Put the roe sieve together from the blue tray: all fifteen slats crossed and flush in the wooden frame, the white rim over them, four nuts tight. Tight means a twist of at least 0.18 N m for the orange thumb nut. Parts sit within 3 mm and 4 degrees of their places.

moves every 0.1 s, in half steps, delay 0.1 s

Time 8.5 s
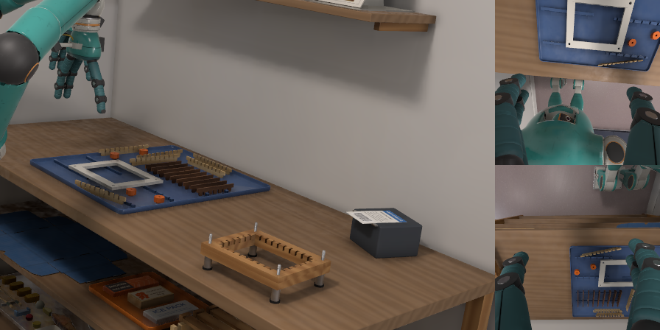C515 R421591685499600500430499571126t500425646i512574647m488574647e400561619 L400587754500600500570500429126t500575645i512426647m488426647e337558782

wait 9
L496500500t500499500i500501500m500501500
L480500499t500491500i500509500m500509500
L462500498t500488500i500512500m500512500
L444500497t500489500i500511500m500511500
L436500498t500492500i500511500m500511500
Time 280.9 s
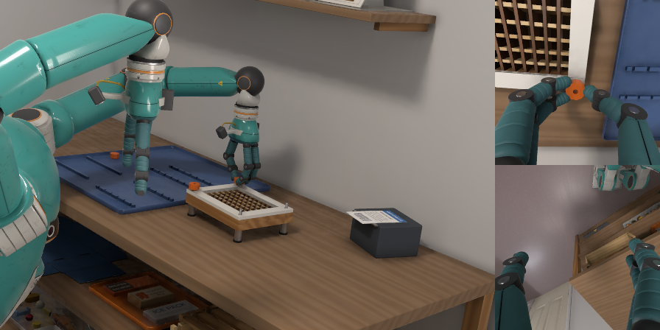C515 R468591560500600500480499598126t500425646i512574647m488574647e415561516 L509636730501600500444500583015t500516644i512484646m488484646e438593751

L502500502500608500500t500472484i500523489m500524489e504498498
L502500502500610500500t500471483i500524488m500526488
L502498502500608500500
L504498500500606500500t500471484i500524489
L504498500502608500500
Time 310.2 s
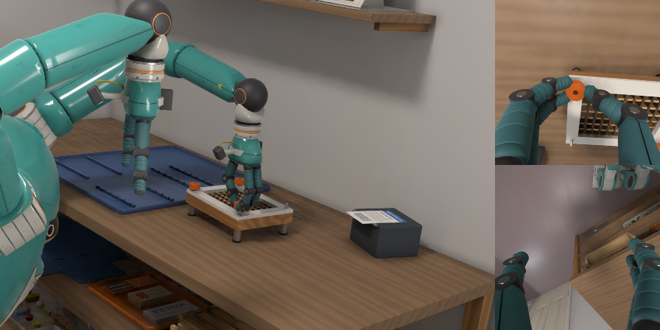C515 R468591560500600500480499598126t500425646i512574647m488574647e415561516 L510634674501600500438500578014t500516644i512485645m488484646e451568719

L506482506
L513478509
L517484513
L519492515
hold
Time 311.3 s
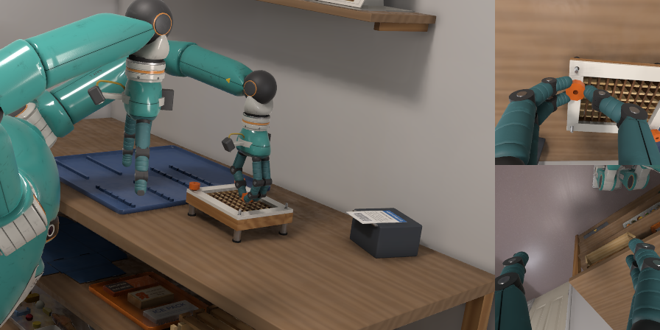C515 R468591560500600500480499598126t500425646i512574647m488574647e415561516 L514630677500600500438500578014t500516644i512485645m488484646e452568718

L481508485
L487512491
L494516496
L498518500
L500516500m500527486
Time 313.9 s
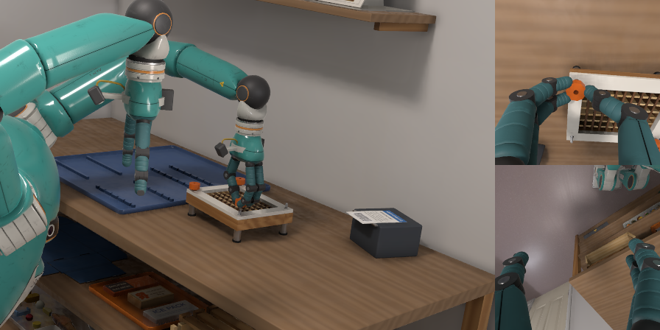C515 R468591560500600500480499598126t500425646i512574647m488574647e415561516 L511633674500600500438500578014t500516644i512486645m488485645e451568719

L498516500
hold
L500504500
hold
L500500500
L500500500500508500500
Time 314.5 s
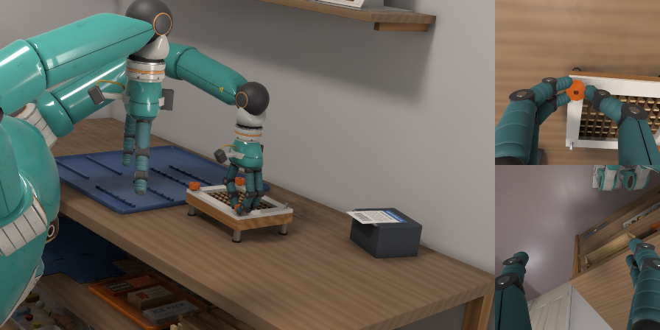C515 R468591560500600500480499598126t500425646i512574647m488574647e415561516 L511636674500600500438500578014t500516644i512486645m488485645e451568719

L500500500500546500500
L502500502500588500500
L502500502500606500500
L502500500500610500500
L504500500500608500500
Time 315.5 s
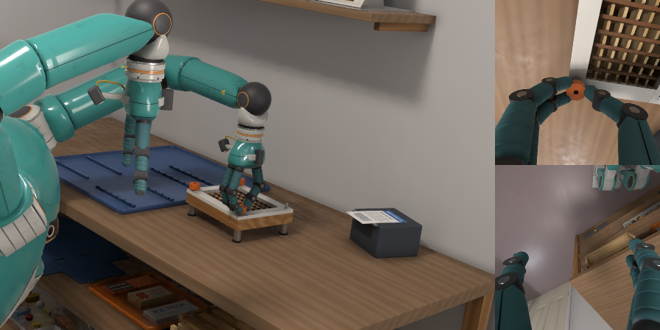C515 R468591560500600501480499598126t500425646i512574647m488574647e415561516 L511636674500600500579500561014t500516644i512486645m488485645e455577723

L502500498500610500500
L502500496498612500500
L500500496498610500500
L500500496500608498500e502510504
L500500496500610500500
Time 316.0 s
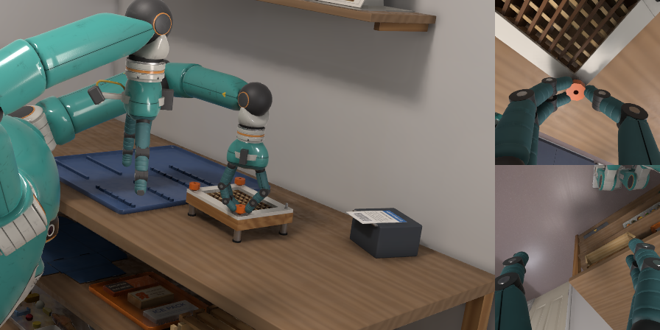C515 R468591560500600500480499598126t500425646i512574647m488574647e415561516 L512636674499600500593501463014t500516644i512486645m488485645e457582724

L500500496500612500500
L498502496498610500500
L498500496498608500500e502510504
L498500498500610500500
L498502498500612500500
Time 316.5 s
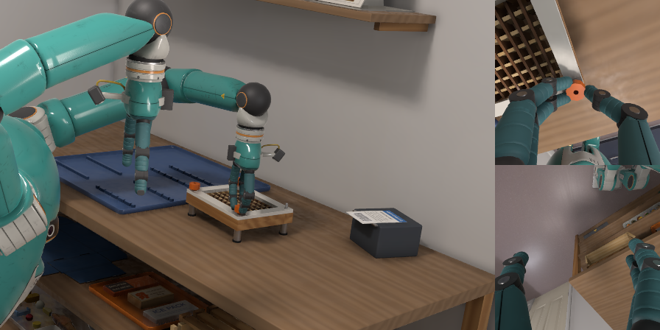C515 R468591560500600500480499598126t500425646i512574647m488574647e415561516 L511636673500600500516500401014t500516644i512486645m488485645e458586725

L498500498500610502500
L496500498500610502500
L498502498498610500500t500471484i500522490m500526487e500508504
L498502500498610500500
L498500500500610500500
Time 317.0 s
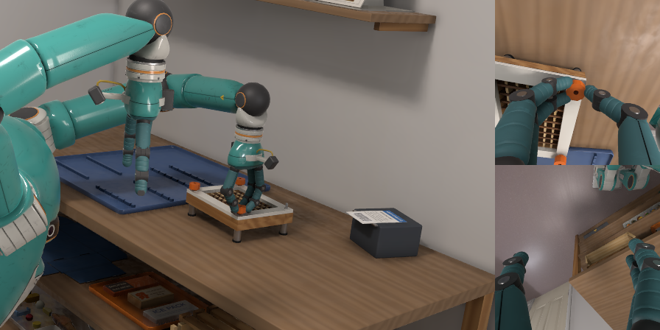C515 R468591560500600500480499598126t500425646i512574647m488574647e415561516 L511636673500600500423500437014t500516644i512486645m488485645e459589726

L498502500500610502500t500477489i500517493m500520491
L498502500500610502500t500492497i500506498m500507498
L498500502500602500500t500501500i500499500m500499500e502506502
L498500500500562500500t500502500i500498500m500498500
L498500500500512500500t500503500i500497500m500498500
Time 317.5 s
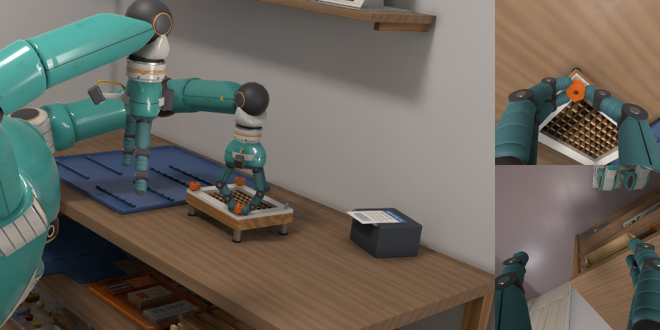C515 R468591560500600500480499598126t500425646i512574647m488574647e415561516 L511636674500600500405500532017t500518645i512484646m488483646e459592727

L500500498500456502500t500503500i500497500m500497500
L500498498500414500500
L500498498500396500500m500499499
L500498498500392500500e496482496
L502500498500394500500
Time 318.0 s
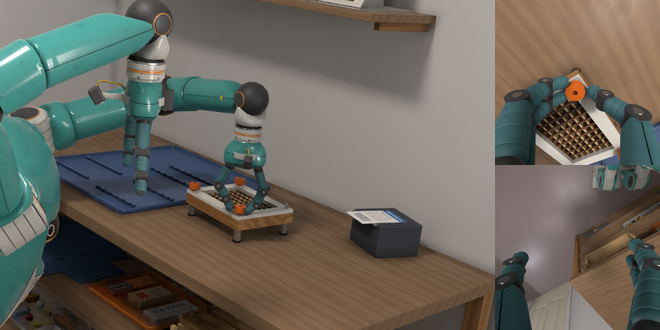C515 R468591560500600500480499598126t500425646i512574647m488574647e415561516 L510636673500600500401500488024t500521645i512481646m488479646e459591726

L502500498500392500500
L502500500500394500500m500501500
L502500500500394500500
L504500500500394500500t500501500i500499500m500500501e498484494
L504500500500392500500
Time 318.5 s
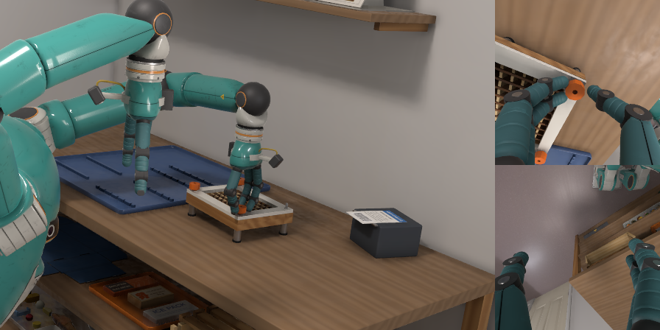C515 R468591560500600500480499598126t500425646i512574647m488574647e415561516 L511636673500600500457500410024t500521645i512480646m488479645e459588725

L502500500502392500500i500498500m500499500
L502500500500392500500t500501500m500499500
L502500502500394500500t500501500
L502500504500392500500i500499501m500499501e494482496
L502500502500392500500t500501501i500499501
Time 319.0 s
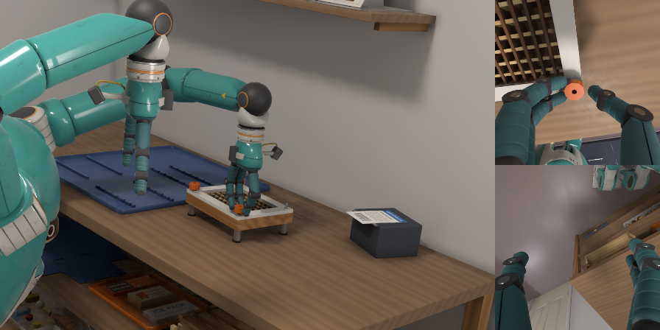C515 R468591560500600500480499598126t500425646i512574647m488574647e415561516 L512636673500600500554500416027t500523645i512478646m488478646e458585724

L500498502500394500500m500499500
L500498504500394500500
L500500504502392500500e494480494
L498500502502394500500
L498500500500394500500
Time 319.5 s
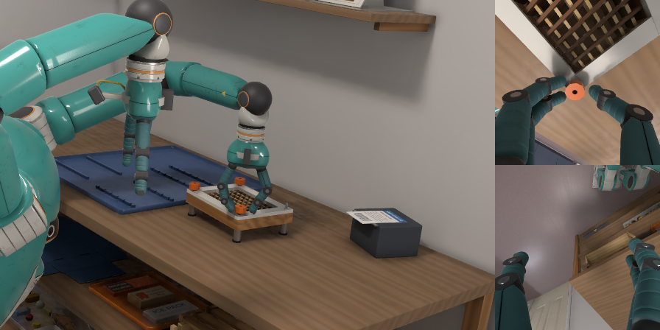C515 R468591560500600500480499598126t500425646i512574647m488574647e415561516 L512636674500600500600500502029t500524646i512477647m488477646e456580724

L498502502500394500500
L498500502500392500500
L498500502500394500500e490476493
L498498500500392500500t500495500i500505500m500504501
L496498498500394500500t500494500
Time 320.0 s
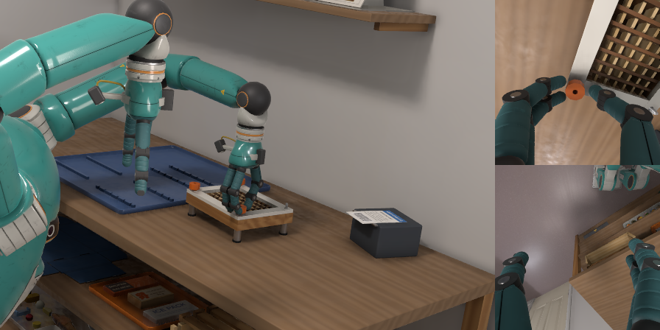C515 R468591560500600500480499598126t500425646i512574647m488574647e415561516 L511636674500600500552500586029t500524646i512477647m488477646e454575722

L496500500500402500500t500494500i500506500m500505500
L498500500500440500500t500494500i500506500m500506500
Lt500499500i500502500m500503500
Lt500487494i500509496m500511496
Lt500475487i500517492m500520491
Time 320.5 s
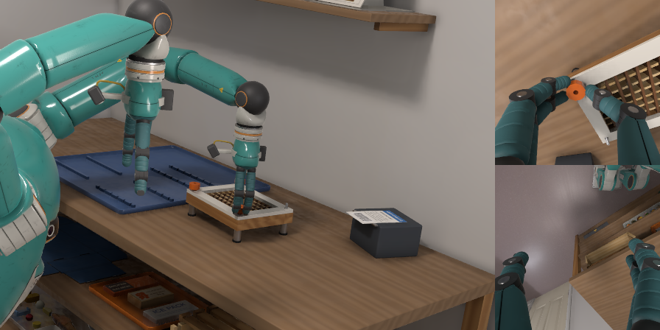C515 R468591560500600500480499598126t500425646i512574647m488574647e415561516 L511636674500600500488500599019t500518647i512483647m488481648e453572721

Lt500467480i500524488m500527487
Lt500469481
L502498500500508500500t500469482i500522490m500527487
L502498500500546500500
L504498500500586500500
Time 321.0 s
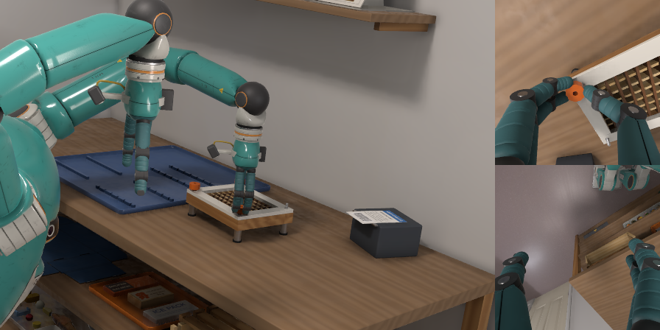C515 R468591560500600500480499598126t500425646i512574647m488574647e415561516 L511636674500600500491500600014t500515644i512487645m488482647e453572721

L504500500500606500500
L504498498500610500500e506514504
L502498498500610500500
L502500496500608500500
L500498496500610500500
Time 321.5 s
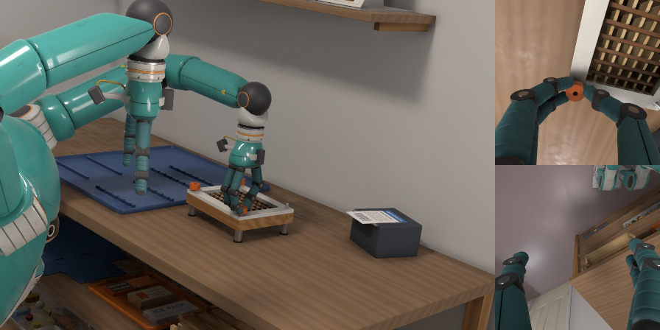C515 R468591560500600500480499598126t500425646i512574647m488574647e415561516 L512636674500600500574500567014t500515645i512487645m488482647e455577723

L500498496500608500500
L500500496500608500500e504512502
L500500496500608500500
L500498496500610500500i500520491m500528487
L500498496500610498500
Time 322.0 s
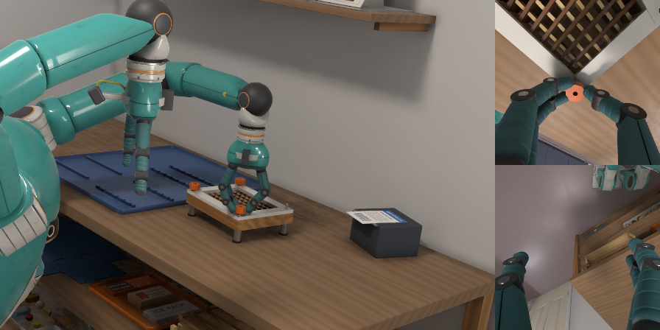C515 R468591560500600500480499598126t500425646i512574647m488574647e415561516 L512636674499600500596501471013t500515645i512487645m488482647e457581724

L498500498500608498500
L498500498500608500500e502510504
L498498498500608500500
L496500500500608500500
L496500500498610500500
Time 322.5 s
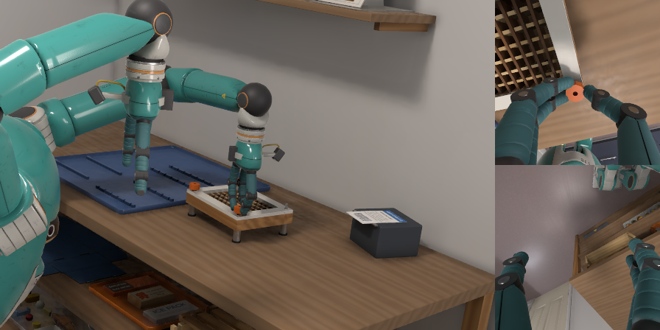C515 R468591560500600500480499598126t500425646i512574647m488574647e415561516 L512636673500600500524500403013t500515645i512487645m488482647e458585724

L496498502498608500500e500510506
L496500504500610500500
L498500504500610500500
L498500502500608500500
L498500504500610500500e500506504
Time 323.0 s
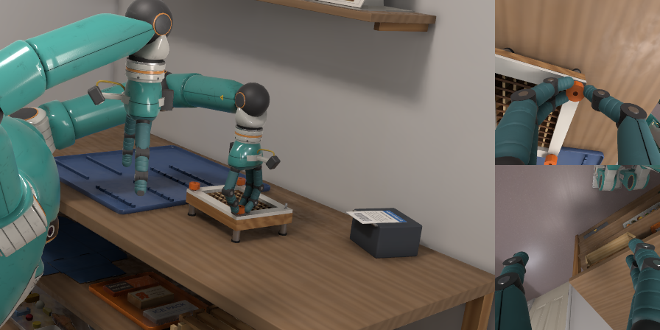C515 R468591560500600501480499598126t500425646i512574647m488574647e415561516 L511636673500600500429500430013t500515645i512487645m488482647e459589726

L498500504500610500500
L498500506500608500500t500476488i500515494m500522490
L500500506500608502500t500492497i500505499m500508498
L500500506500602502500t500501500i500499500m500499500
L500500502500560500500t500502500i500498500m500498500
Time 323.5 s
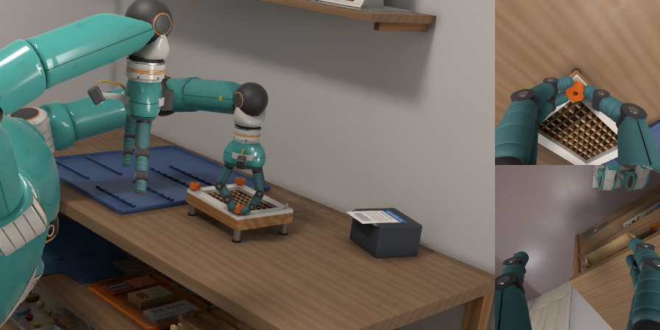C515 R468591560500600500480499598126t500425646i512574647m488574647e415561516 L510636673500600500403500525015t500516645i512486646m488482647e460592727

L500500502500510500500t500502500i500497500m500497500
L502498500500456500500t500503500i500497500m500496500
L502498498500414500500t500505500i500494500m500496500e498486496
L500500498500396500500i500493500m500498500
L500500498500392500500i500495500
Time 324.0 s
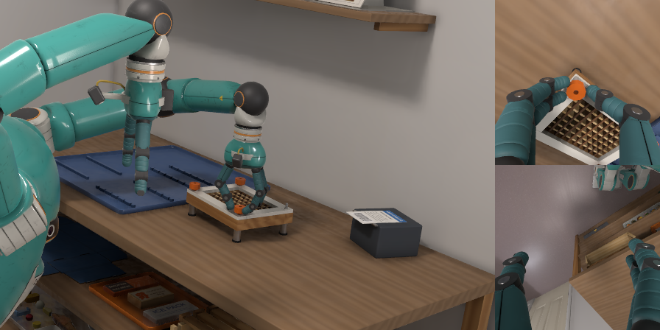C515 R468591560500600500480499598126t500425646i512574647m488574647e415561516 L510636673500600500402500518024t500521645i512482646m488477647e459592726

L502500498500392500500e498488496
L502500496500392500500
L502500498500394500500
L502500498500392500500e496484496
L502500500500392500500
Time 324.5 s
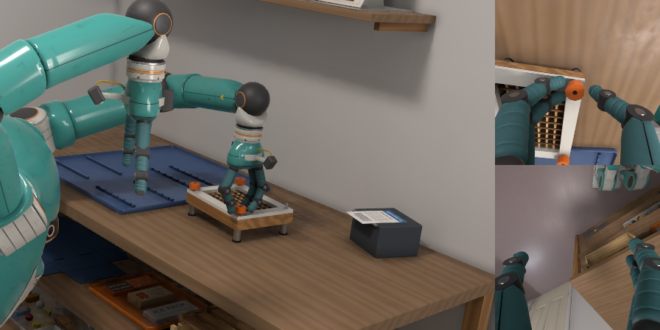C515 R468591560500600500480499598126t500425646i512574647m488574647e415561516 L511636673500600500433500426030t500524645i512477646m488477647e459589725

L502498500500392500500
L504500500500394500500
L504500502500392500500e494482496
L502500502500390500500
L502498502500392500500
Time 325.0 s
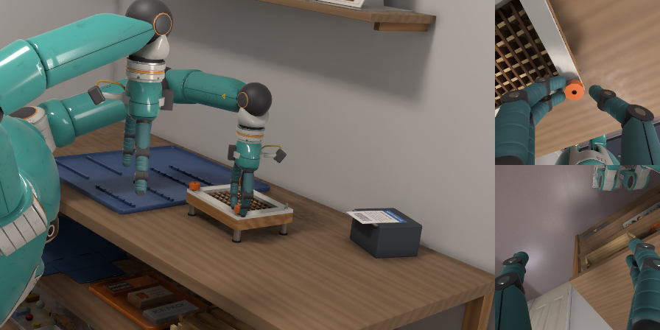C515 R468591560499600500480499598126t500425646i512574647m488574647e415561516 L512636673499600500529500404030t500524645i512477646m488477647e458585724

L502500502500394500500
L500500504502392500500
L500500502502392500500
L500500502500392500500e492480496
L498500502500392500500
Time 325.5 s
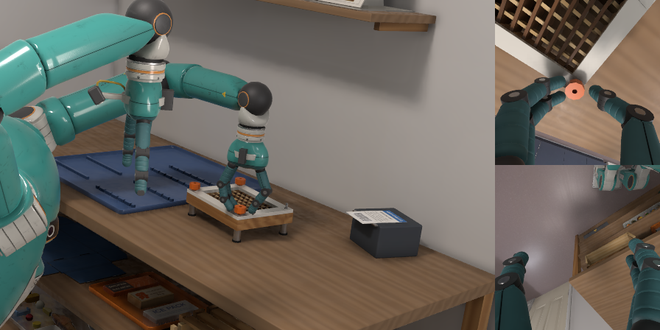C515 R468591560500600500480499598126t500425646i512574647m488574647e415561516 L512636674500600500597500474030t500524645i512477646m488477647e457582724

L498498502500392500500
L498500502500392500500
L498500502500392500500
L498500502500392500500e492478492
L498500500500392500500
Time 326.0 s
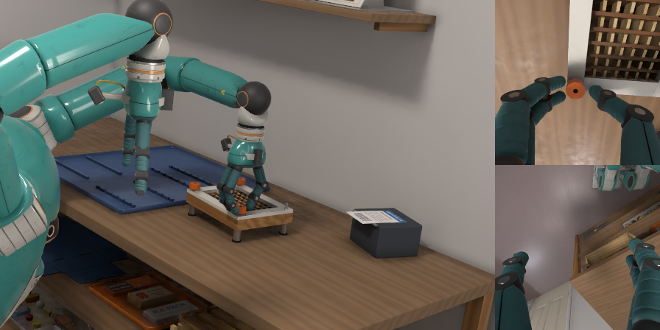C515 R468591560500600500480499598126t500425646i512574647m488574647e415561516 L511636674500600500572500569030t500524645i512477646m488477647e455577723

L496500500500392500500
L496500500500394500500t500496500i500503500m500505499
L498500500500392500500i500504500m500506499
L498500498500400500500t500496500e493478486
L500500498500440500500t500496500i500504500m500505500
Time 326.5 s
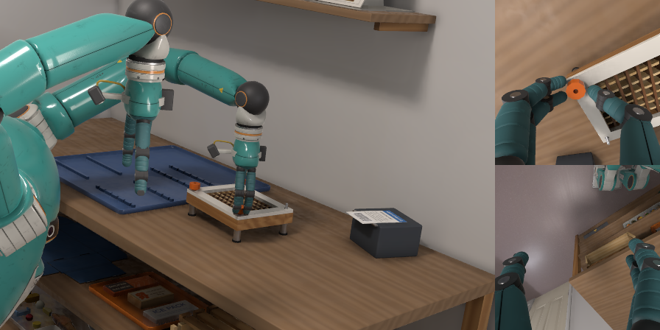C515 R468591560500600500480499598126t500425646i512574647m488574647e415561516 L511636674500600500479500598025t500521645i512479646m488480646e452572721

Lt500496500i500504500m500504500
Lt500501500i500504500m500499500
L500500500500502500500t500501500i500504501
Lt500493498i500503499m500506498
Lt500481492i500512495m500515495
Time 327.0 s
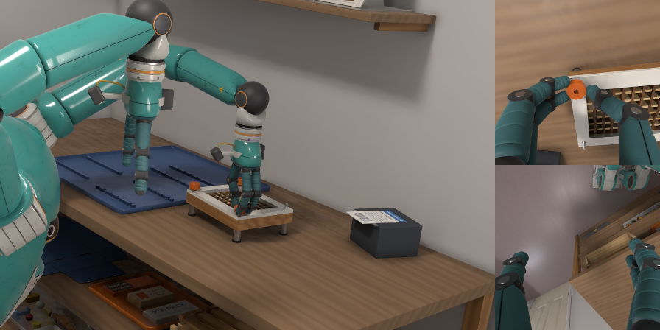C515 R468591560500600500480499598126t500425646i512574647m488574647e415561516 L511636674500600500454500589021t500520646i512483647m488481647e452570720

L500500502500508500500t500480492i500513494m500516495
L500498502500546500500
L502498502500586500500t500479490i500515494m500517493
L502498500500604500500t500478489i500516493m500519492
L504498500500606500500t500476488i500518492m500520491
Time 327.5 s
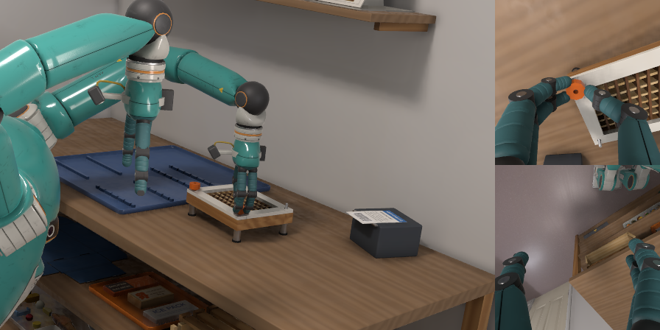C515 R468591560500600500480499598126t500425646i512574647m488574647e415561516 L511636674500600500487500599016t500517645i512484646m488483646e453572721

L504498500500608500500t500473486i500520491m500522490
L502498500500608500500t500471484i500522490m500525489e506514504
L502498498500608500500t500470483i500523489m500525488
L502498498500608500500
L502498498500608500500
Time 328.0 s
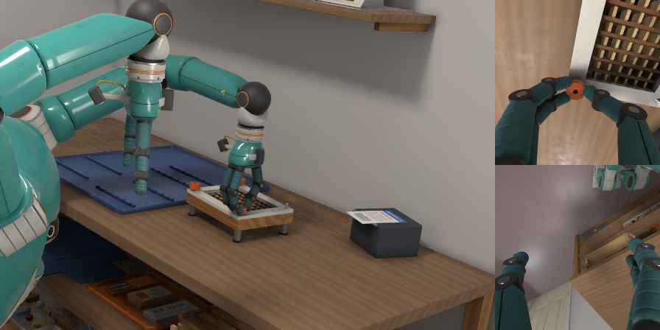C515 R468591560500600501480499598126t500425646i512574647m488574647e415561516 L512636674500600500577500564014t500516645i512485646m488484646e455577723

L500498496500606500500
L500498496500608500500e506510500
L500498496500608500500
L500498496500608498500
L500500496500608498500
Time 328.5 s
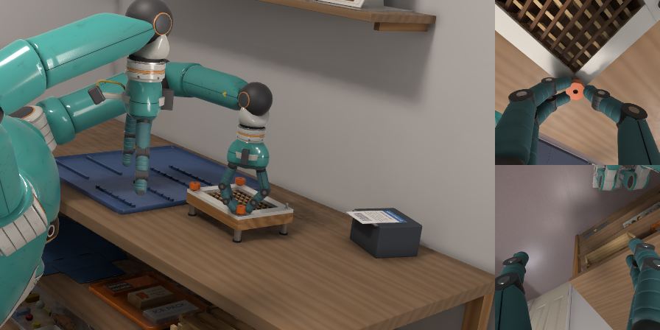C515 R468591560500600500480499598126t500425646i512574647m488574647e415561516 L512636674499600500595501468014t500516644i512485646m488484646e457582724

L498498496500608500500
L498498496500608500500e504508500
L498498496498606500500
L498498498498608500500
L498498498500608500500
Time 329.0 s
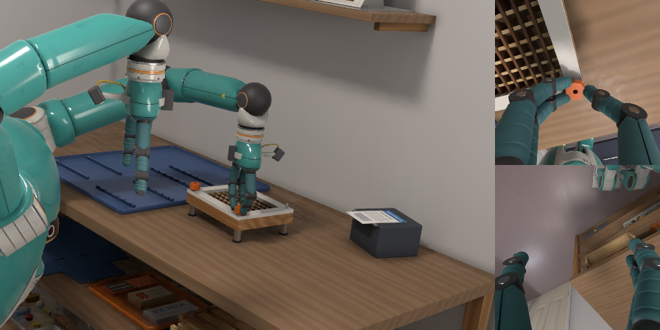C515 R468591560500600500480499598126t500425646i512574647m488574647e415561516 L511636673500600500523500403014t500516644i512485646m488484646e458586725

L496498498500606500500
L496498500500608500500e500506504
L496498500500608500500
L498498500500608500500
L498500502498608500500
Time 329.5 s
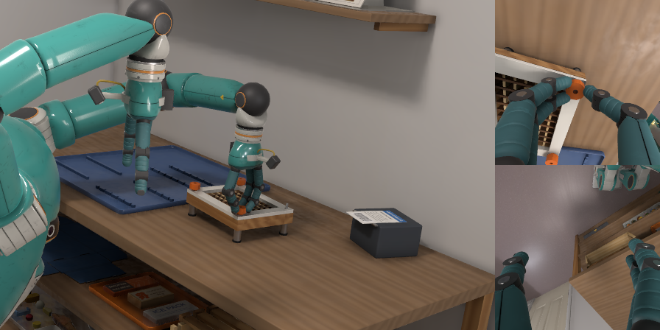C515 R468591560500600500480499598126t500425646i512574647m488574647e415561516 L511636673500600501429501430014t500516644i512485646m488484646e459589725

L498498502498608500500
L498498502500606500500t500477489i500517493m500520492e502508502
L498498502500608502500t500492497i500506498m500507498
L500498502500600502500t500501500i500499500m500499500
L500500502500560500500t500502500i500498500m500498500
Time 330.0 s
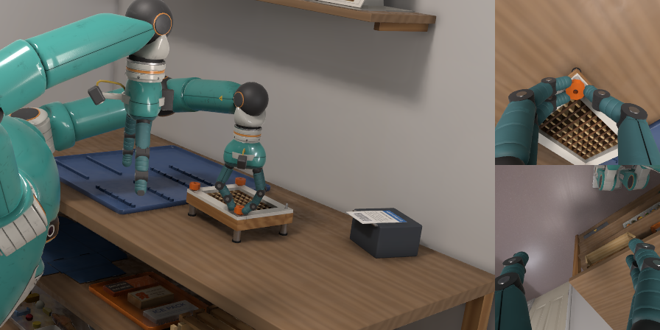C515 R468591560500600500480499598126t500425646i512574647m488574647e415561516 L510636673500600500403500524015t500516645i512484646m488484646e460593727

L500500500500510500500t500502500i500497500m500497500
L500500500500456500500t500503500i500497500m500496500e498488498
L500500498500412500500i500497500
L500500498500394500500
L502500498500392500500t500502500i500498500
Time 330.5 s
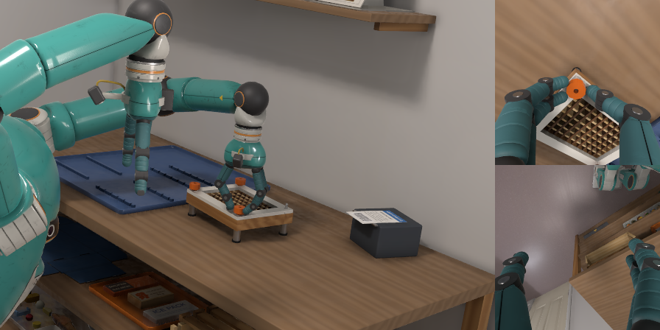C515 R468591560500600500480499598126t500425646i512574647m488574647e415561516 L510636673500600500401500517024t500521645i512480646m488479646e459592727

L502500498500392500500t500502500i500498500m500499500
L502502498500392500500t500502500m500499500e498482494
L502500498500392500500
L502498498500392500500
L502500500500392500500
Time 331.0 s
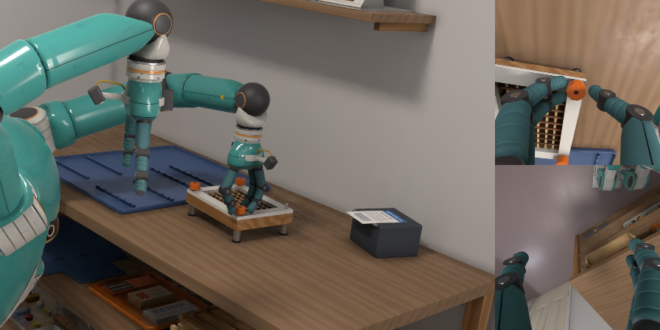C515 R468591560500600500480499598126t500425646i512574647m488574647e415561516 L511636673500600500435500424028t500523645i512478646m488478647e459588725

L504500500500392500500
L504500502500392500500
L502500502500392500500e496484496
L502500502500390500500
L502498502500392500500
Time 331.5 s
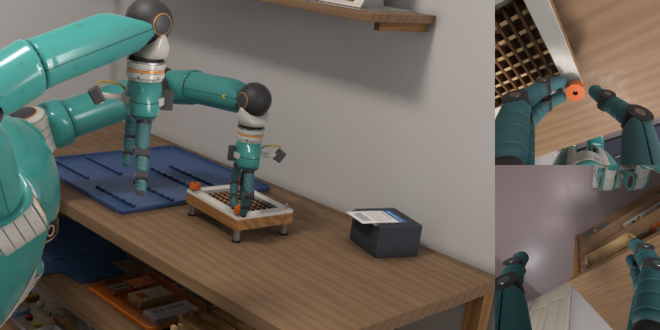C515 R468591560500600500480499598126t500425646i512574647m488574647e415561516 L511636673500600500531500405029t500524645i512478646m488477647e458586725

L502500502500392500500
L500500502500392500500e494478494
L500500502500392500500
L500500502500392500500
L498502504500392502500
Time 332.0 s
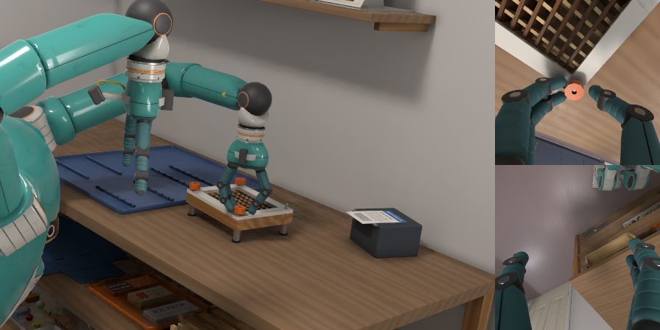C515 R468591560500600500480499598126t500425646i512574647m488574647e415561516 L512636673500600499597500477029t500524645i512478646m488477647e456581724

L498500504500392500500
L498500502502392500500
L498498502500392500500e492476492
L498498500500394500500
L496500500500392500500
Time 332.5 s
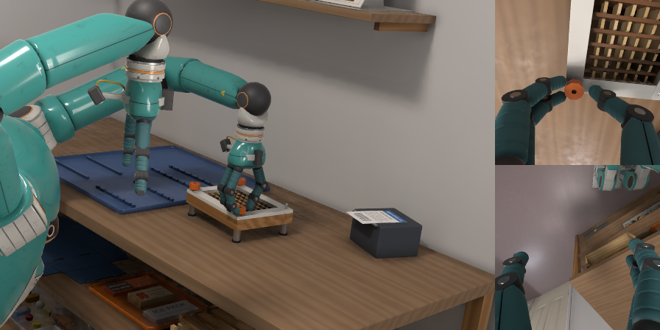C515 R468591560500600500480499598126t500425646i512574647m488574647e415561516 L511636674500600500570500571029t500524645i512478646m488477647e455577723

L496502500500392500500
L498500500500392500500t500496500i500503500m500504500
L498500498500392500500i500504500m500505500
L498498498500400500500t500496500m500505500e491478486
L498500500500438500500t500496500i500504500m500505500
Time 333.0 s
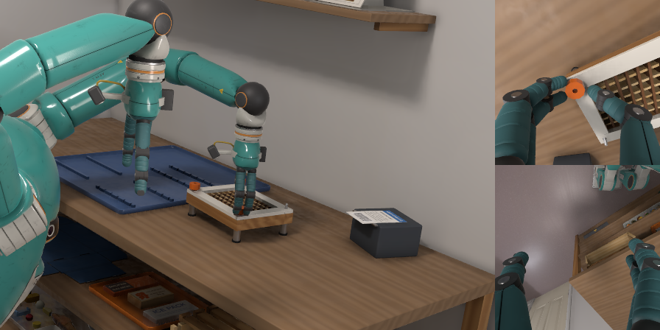C515 R468591560500600500480499598126t500425646i512574647m488574647e415561516 L511636674501600500477500597024t500521645i512480646m488480647e453572721

Lt500496500i500504500m500505500
Lt500496500i500499500m500501500
Lt500489496i500508497m500510496
Lt500478489i500518493m500519492
L500500500t500470482i500526488m500527487
